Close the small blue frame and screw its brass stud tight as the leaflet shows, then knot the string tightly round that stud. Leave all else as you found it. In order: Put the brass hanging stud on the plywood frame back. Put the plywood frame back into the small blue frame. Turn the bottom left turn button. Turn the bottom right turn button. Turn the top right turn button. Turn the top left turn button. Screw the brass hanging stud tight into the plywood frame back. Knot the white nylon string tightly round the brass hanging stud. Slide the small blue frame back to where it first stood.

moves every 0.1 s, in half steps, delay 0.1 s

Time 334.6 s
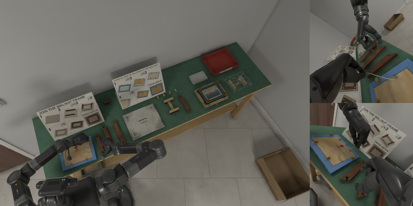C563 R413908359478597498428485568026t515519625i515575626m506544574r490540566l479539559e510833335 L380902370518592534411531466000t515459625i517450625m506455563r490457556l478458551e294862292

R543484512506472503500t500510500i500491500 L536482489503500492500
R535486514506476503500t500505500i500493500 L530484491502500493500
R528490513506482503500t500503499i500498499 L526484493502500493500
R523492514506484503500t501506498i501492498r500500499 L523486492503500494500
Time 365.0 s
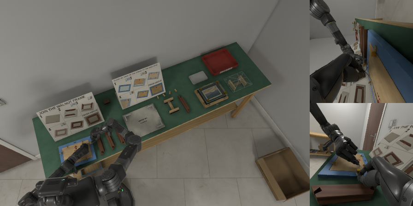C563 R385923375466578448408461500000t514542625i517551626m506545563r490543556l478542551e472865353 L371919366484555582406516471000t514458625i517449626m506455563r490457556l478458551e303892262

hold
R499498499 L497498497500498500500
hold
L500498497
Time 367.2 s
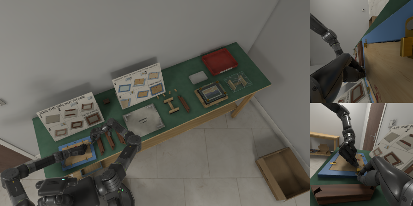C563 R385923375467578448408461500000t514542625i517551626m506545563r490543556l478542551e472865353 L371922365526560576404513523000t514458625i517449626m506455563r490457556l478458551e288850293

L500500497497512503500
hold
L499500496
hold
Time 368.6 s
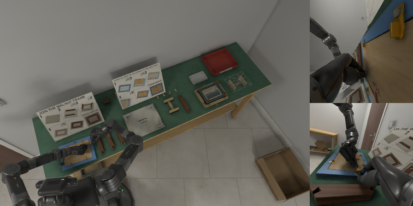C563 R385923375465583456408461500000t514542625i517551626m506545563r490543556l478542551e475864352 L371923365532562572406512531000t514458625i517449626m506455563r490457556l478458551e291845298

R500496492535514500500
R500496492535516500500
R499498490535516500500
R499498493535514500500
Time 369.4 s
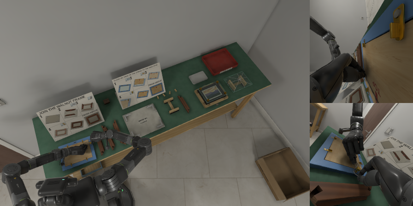C563 R385923375462592502408462501000t514542625i517551626m506545563r490543556l478542551e490859347 L371923365532562572406512531000t514458625i517449626m506455563r490457556l478458551e291845298

R493498507508502500500 L499496501499496499500
R493498510506502500500 L499496501497494500500
R491498508503502500500 L497498500499494501500
R494498505503502500500 L499496501499494501500
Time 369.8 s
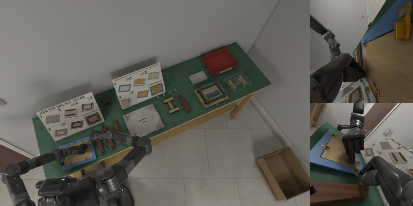C563 R383923378461592508408461500000t514542625i517551626m506545563r490543556l478542551e489859347 L371923365529563572405512528000t514458625i517449626m506455563r490457556l478458551e290845298

R494496503 L497498503499494501500
L499496501497496500500
R499498499
hold
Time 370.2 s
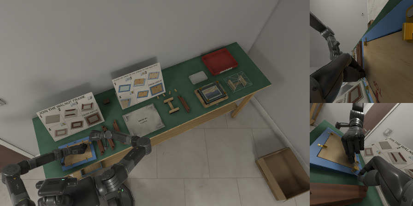C563 R383923379461592509408461500000t514542625i517551626m506545563r490543556l478542551e489859347 L371923366527564572404513525000t514458625i517449626m506455563r490457556l478458551e290845298

hold
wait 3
R500496497497498500500
R502496496492496500500
R502498496486494499500 L499498496503502500500
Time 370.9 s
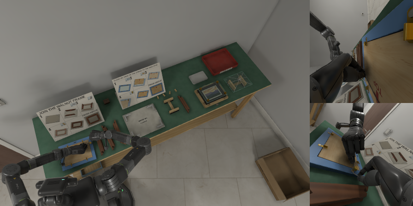C563 R383923378461592507408461500000t514542625i517551626m506545563r490543556l478542551e489859347 L371923366527564572404513525000t514458625i517449626m506455563r490457556l478458551e290845298

R503498494480492499500 L500498494503504500500
R505496493475490499500 L500500494501506499500
R505496493470488500500 L500500494501506499500
R505498493470488500500 L500498494503506500500
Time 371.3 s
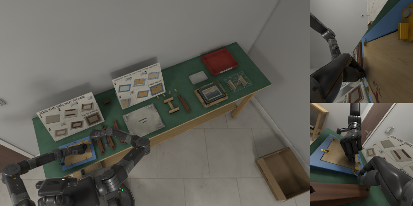C563 R384923377462592492408462501000t514542625i517551626m506545563r490543556l478542551e487861347 L371923366529563572405513528000t514458625i517449626m506455563r490457556l478458551e290845298

R505498493472488499500 L502498493503506500500
R503496492473488500500e475504512 L503498494501506499500
R505494493473488500500 L502500493501504499500
R503494494474488502500 L502498496501504499500
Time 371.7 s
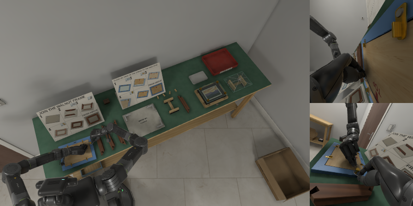C563 R385923375463588471408461500000t514542625i517551626m506545563r490543556l478542551e483863349 L372923365532562572406512531000t514458625i517449626m506455563r490457556l478458551e291845298

R501490499476490503500
R500486500480490505500
R501484501481492506500
R501484501484492506500
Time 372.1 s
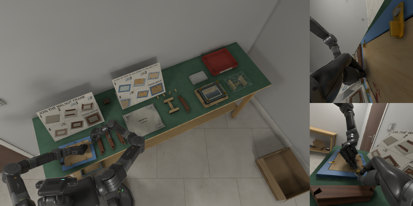C563 R385920375463581454409458500000t514542625i517551626m506545563r490543556l478542551e477865351 L372923365533561571406513533000t514458625i517449626m506455563r490457556l478458551e291844299

R503486503486494505500
R503486503 L500496497
R504488504496498504500
R503490506 L501496499
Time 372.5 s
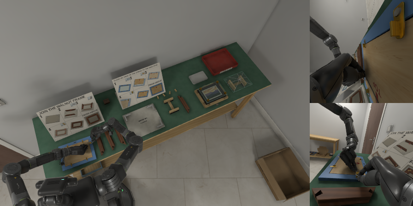C563 R386918375462576448410456500000t514542625i517551626m506545563r490543556l478542551e474865352 L372923365533561571406513533000t514458625i517449626m506455563r490457556l478458551e291844299

R503492506500500503500 L500496500
R501492504500500503500e497508497 L500496500
R503492503e499510496
hold
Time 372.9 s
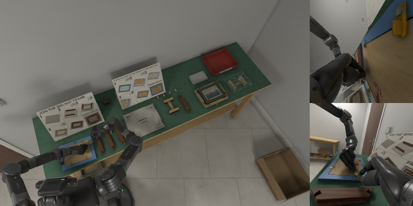C563 R386917377460575447411454500000t514542625i517551626m506545563r490543556l478542551e474866352 L372922365533561571406513533000t514458625i517449626m506455563r490457556l478458551e291844299

hold
hold
hold
hold
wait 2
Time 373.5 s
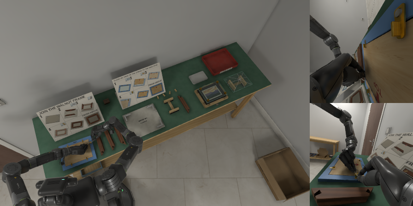C563 R387917377460575447411453501000t514542625i517551626m506545563r490543556l478542551e474867351 L372923365533561571406513533000t514458625i517449626m506455563r490457556l478458551e291844299

R500498497503500500500 L500496497497500500500
R500498497504502502500 L500496497493498501500
R500498497507504502500 L500494500484496501500
R500498494507504502500 L500496500479494501500
R502496493507504502500 L500494500475494499500
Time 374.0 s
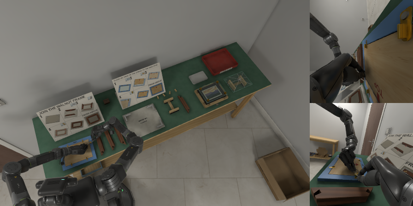C563 R387917377459576449412453501000t514542625i517551626m506545563r490543556l478542551e475867351 L372922365532565569406514531000t514458625i517449626m506455563r490457556l478458551e292842300

R503496494510506502500 L499494499472494499500
R502496496510506502500 L499494499472494499500e526464525
R500496494510506502500 L499494499470494500500e520474519
R500498494510504502500 L500494497470494500500
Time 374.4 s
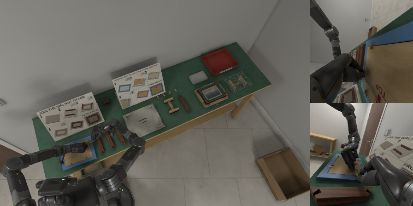C563 R387917377457578455412452501000t514542625i517551626m506545563r490543556l478542551e479866349 L372922365530576557405520524000t514458625i517449626m506455563r490457556l478458551e297834305

R500500494510504502500 L499494501470494500500
R502496496508504503500 L501494501472496499500e529480520
L501496501472498499500
R499498496503502500500 L499498501469502499500e533494518
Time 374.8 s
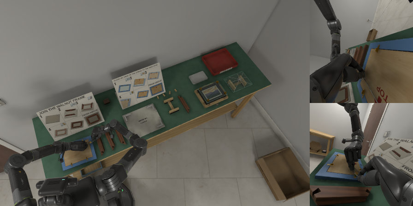C563 R387917376454580462413450500000t514542625i517551626m506545563r490543556l478542551e482866347 L372922365529587540404524516000t514458625i517449626m506455563r490457556l478458551e303829310

L497496503469506499500
L497496503469506499500e537508520
L500496503469506499500
L500498503469506499500e535526514
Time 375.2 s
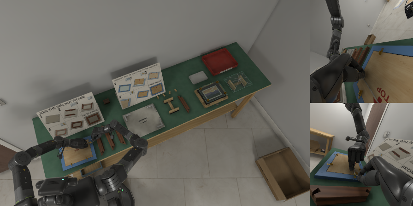C563 R387917376454581463413451501000t514542625i517551626m506545563r490543556l478542551e482866347 L372922365530593522405528514000t514458625i517449626m506455563r490457556l478458551e308829313

L500498503470508500500
L500498503472506499500e531540507
L500498503475506499500
L497500500480504499500e524540502
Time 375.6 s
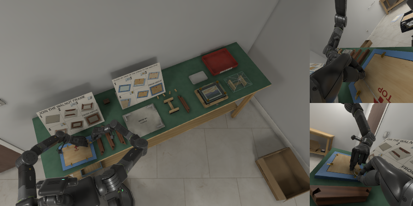C563 R387917376454581463413451501000t514542625i517551626m506545563r490543556l478542551e483866347 L372922365531595502406531512000t514458625i517449626m506455563r490457556l478458551e315834315

L499500499486504499500
L499500499
L500500497e501518499
L500500497
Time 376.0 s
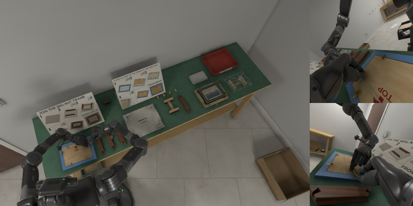C563 R387917376454581463413451501000t514542625i517551626m506545563r490543556l478542551e482866347 L372922365531594491406532511000t514458625i517449626m506455563r490457556l478458551e319840316

hold
hold
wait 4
L499502496504496502500
L499500496510494502500e471492489
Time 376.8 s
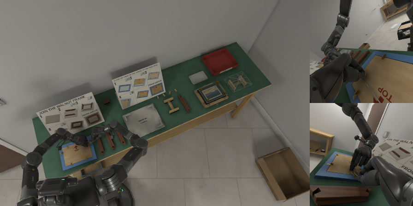C563 R387917376454581463413451501000t514542625i517551626m506545563r490543556l478542551e482866347 L372922365531595491406532511000t514457625i517449626m506455563r490457556l478458551e318841315

L499500493518488502500
L499500490524484502500e433488472
L499500490528482504500e431490466
L499500490532480506500e432502465
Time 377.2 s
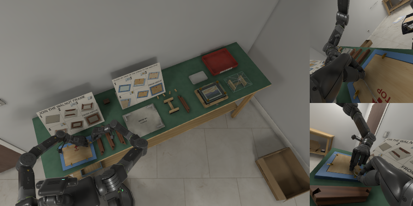C563 R387917376454581463413451500000t514542625i517551626m506545563r490543556l478542551e482866347 L372922365530595502405530507000t513457625i517448626m506455563r490457556l478458551e310838312

L500498492532480506500
L500498492532480506500
R500496500497498500500 L499498493534482504500
R500498500494498500500 L499498490534484504500t503488496i502514495
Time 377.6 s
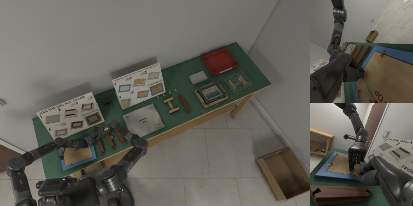C563 R387917376454581463413451500000t514542625i517551626m506545563r490543556l478542551e483866347 L372922364525594525403525500000t513457625i517448626m506455563r490457556l478458551e298838306

R499498501493496498500 L499498490535488506500t503487496
R499498499493496498500 L502500490534492507500
R500498500493494498500 L503502492534494507500
R500498500492494497500 L502502493534494507500
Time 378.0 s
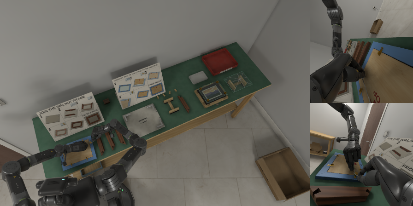C563 R387917377455579459413451501000t514542625i517551626m506545563r490543556l478542551e480866348 L372922364518586548402522497000t513458625i517449625m506455563r490457556l478458551e292842300

R499498501490496498500 L500502492534496507500t503485495i503513495
R499500501490496498500 L500502492534496507500i503514495
R500500500492496497500 L500502492534496507500
R499498499493494498500 L502502493531496507500
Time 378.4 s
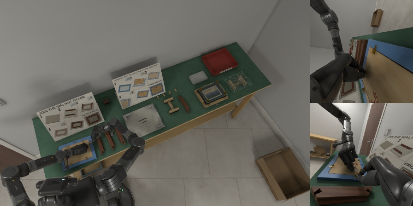C563 R387917377458577452412452501000t514542625i517551626m506545563r490543556l478542551e477867350 L372923364512574566402518499000t513457625i521451625m506455563r490457556l478458551e288850293

R499498499496496498500 L497504494524496505500t503485495
R500498500496498498500 L499502496517498504500
L497502497
R499498499 Lt505488496
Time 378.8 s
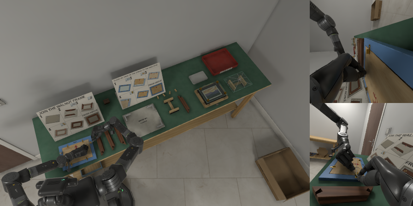C563 R387917377460575448412453500000t514542625i517551626m506545563r490543556l478542551e475867351 L372922363508562578401514499000t511455624i522454624m506455563r490457556l478458551e287859287

hold
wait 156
Lt505495498i497504498m500500502r500501502l501500501
Lt504505500i495493501m500501505r500503504l500501503
Lt504511500i495488501m500501506r500502508l500502505
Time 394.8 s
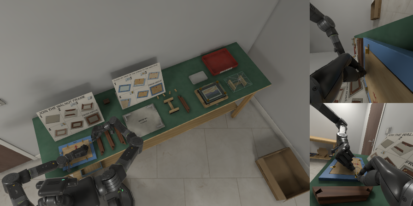C563 R387917377460575448412453501000t514542625i517551626m506545563r490543556l478542551e474867351 L372923363508561579401514499000t511455624i521454624m506455563r490457557l478458551e287860286

Lt506509500i497488501m500500506r500501504
Li498489500m500500506r500500502
Lm500500502r500500502l501500502
Lm500500502
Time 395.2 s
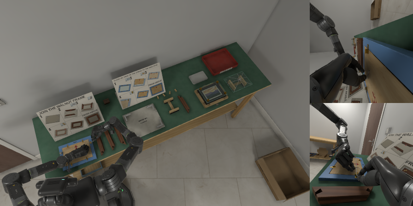C563 R387917377460575448412453501000t514542625i517551626m506545563r490543556l478542551e475867351 L372923363508561579401514499001t515466624i516443625m506456572r490460563l478460556e287860287

Lr500500502l500500502
hold
Lm500501501r500500501l500500501
hold
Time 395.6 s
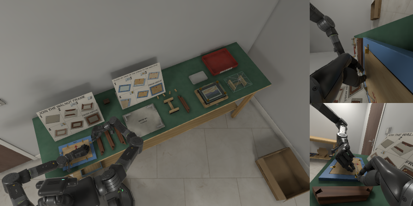C563 R387917377460575448411453501000t514542625i517551626m506545563r490543556l478542551e475867351 L372923363508561579401514499003t515466624i516440625m507456574r490460565l478460559e287860287

hold
L500496497t500504500i500496500l501501501
L500494494
L500492492
L499490490497500500500t500502500i499499500
